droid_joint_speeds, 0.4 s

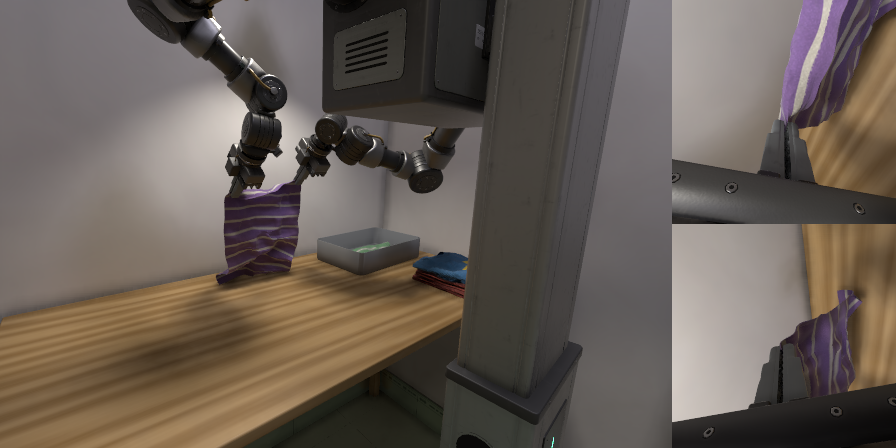R joints 36 19 -61 116 25 -96 128, 566 -101 312, 70 1 -72, -72 0 -70, 2. L joints 96 6 -127 110 -65 -49 106, 571 104 288, 69 0 -72, -72 0 -69, 2. Torso joints 946. Base. Camera -255 498 391, 72 -66 -21, -67 -74 2

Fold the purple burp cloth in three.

[-0.04, 0.17, -0.36, 0.18, -0.07, -0.05, 0.43, 1.00, -0.20, -0.11, -0.06, 0.14, -0.23, -0.12, 0.38, 1.00, 0.000, 0.000, 0.000, 0.000]
